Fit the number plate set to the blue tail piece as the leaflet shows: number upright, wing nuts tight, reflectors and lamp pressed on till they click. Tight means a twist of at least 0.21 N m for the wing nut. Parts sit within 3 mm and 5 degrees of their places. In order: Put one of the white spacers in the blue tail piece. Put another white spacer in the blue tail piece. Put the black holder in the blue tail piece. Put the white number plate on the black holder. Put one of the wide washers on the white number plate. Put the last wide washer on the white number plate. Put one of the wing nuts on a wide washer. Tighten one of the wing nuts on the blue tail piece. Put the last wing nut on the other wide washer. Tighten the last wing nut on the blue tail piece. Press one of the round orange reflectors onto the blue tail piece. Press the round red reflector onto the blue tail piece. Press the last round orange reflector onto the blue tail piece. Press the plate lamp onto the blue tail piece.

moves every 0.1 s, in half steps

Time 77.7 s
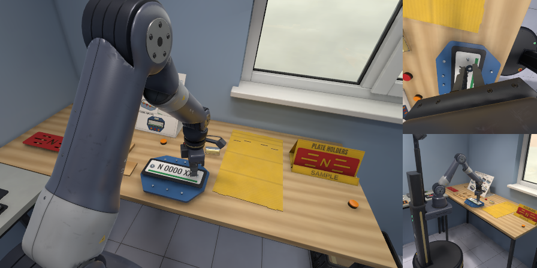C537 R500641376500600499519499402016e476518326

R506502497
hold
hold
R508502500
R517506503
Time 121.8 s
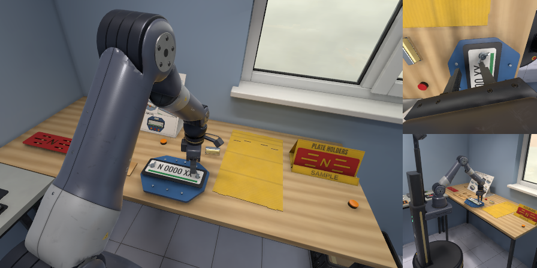C537 R500644386500600499498499400044e477523333

R523498508500486500500
R525500502501486499500
R528500497501488499500
R524498490500488500500
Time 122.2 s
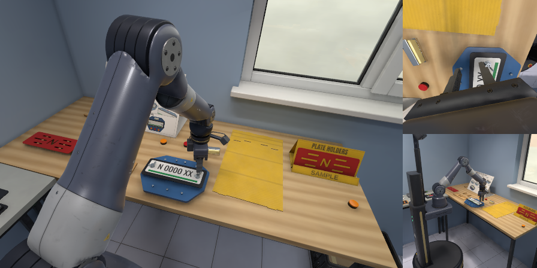C537 R505644387500600499508499400044e480525334

R518498484500486500500
R511500480500486500500
R504500476500488500500
R494498475500486500500
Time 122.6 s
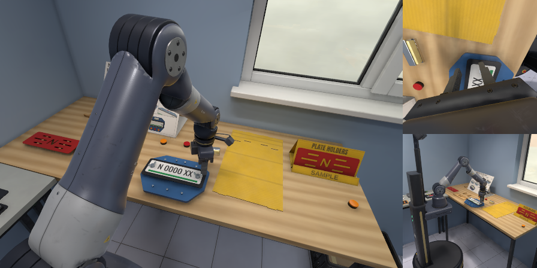C537 R507644383500600499518499402044e481524332

R487498473500486500500
R478500476500486500500
R473500482500488500500
R467500488500488500500
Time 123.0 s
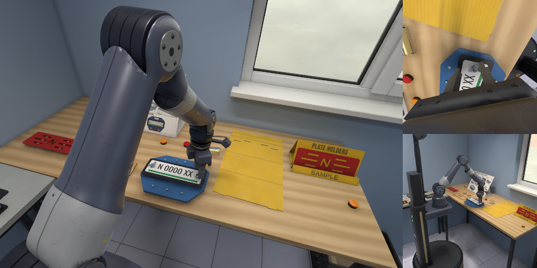C537 R504644379500600500528500404044e479521330

R466498495500486500500
R470498502500488500500
R473500508500488500500
R480500512500486500500
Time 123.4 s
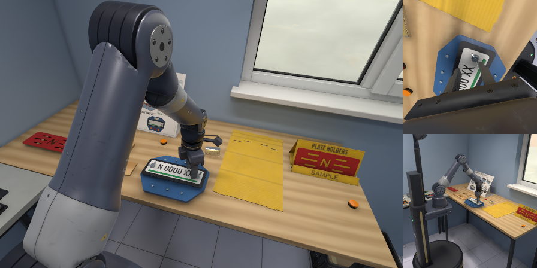C537 R497644379500600500538500407044e476520330

R488498516500486500500
R496498521500488500500
R503500523501488501500
R513500521501486501500
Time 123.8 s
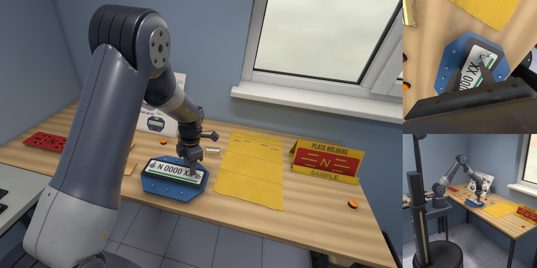C537 R496644383500600499547499412044e475522332

R520498517500488500500
R524498512500488500500
R526498508501486499500
R523500497500486500500
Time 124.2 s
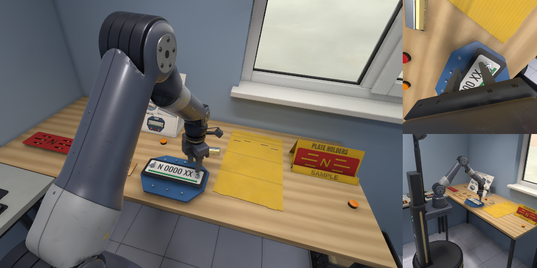C537 R500644386500600499556499417044e477524334

R521500490500486500500
R518500484500488500500
R511498480501488499500
R502498475501486499500
